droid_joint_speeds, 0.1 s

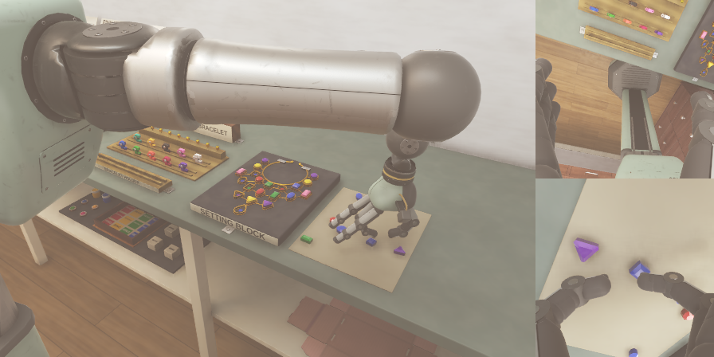R joints 94 85 -113 93 -71 3 -14, 394 -559 28, -2 6 -100, -37 92 7, 23, tips 0 -22 129, 23 101 130, 0 19 131, -23 103 129. L joints 152 5 -140 73 -84 69 -139, 541 141 495, 0 0 -100, 0 -100 0, 126, tips 0 76 145, 23 -74 147, 0 -74 147, -23 -74 147. Torso joints 730. Base. Camera -313 -558 589, 80 29 -53, 33 -94 -1

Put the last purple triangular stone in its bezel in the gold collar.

[-0.09, 0.05, -0.02, -0.23, 0.11, 0.02, -0.53, 0.82, 0.000, 0.000, 0.000, 0.000, 0.000, 0.000, 0.000, 0.000, 0.000, 0.000, 0.000, 0.000, 0.00, 0.01, 0.00, 0.01, 0.00, 0.00, 0.00, 0.00, 0.000, 0.000, 0.000, 0.000, 0.000, 0.000, 0.000, 0.000, 0.000, 0.000, 0.000, 0.000, 0.000, 0.000, 0.000, 0.00]
